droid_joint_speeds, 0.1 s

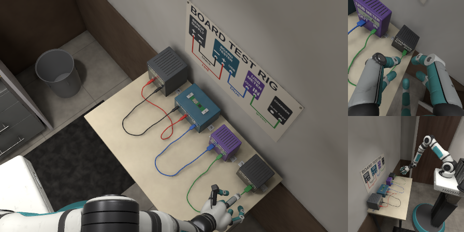R joints 30 51 112 -51 -36 125, 641 -205 158, 74 10 -67, -7 -97 -23, 50, tips 0 -33 146, 32 -10 147, 20 27 147, -19 26 146, -31 -10 147. Torso joints 842. Base. Camera 385 -274 1369, 20 33 -92, 85 -53 -1

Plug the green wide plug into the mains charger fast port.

done
